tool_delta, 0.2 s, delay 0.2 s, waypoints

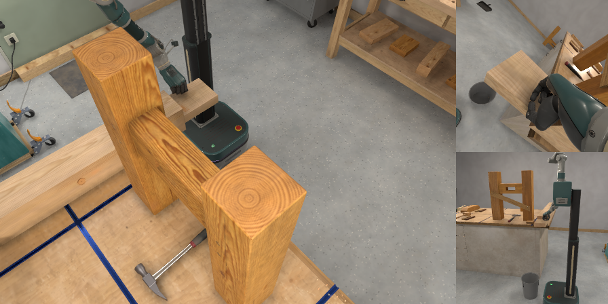R -226 1213 1169, 2 100 -2, 75 -3 -66, 0, tips 17 37 107, 19 53 107, 6 43 70, -10 40 62, -21 39 56. Camera 2204, -1 82 57, 100 1 0

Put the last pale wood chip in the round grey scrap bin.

R498510480500500502501t500501499i500498500m500500499r500500500l500501499
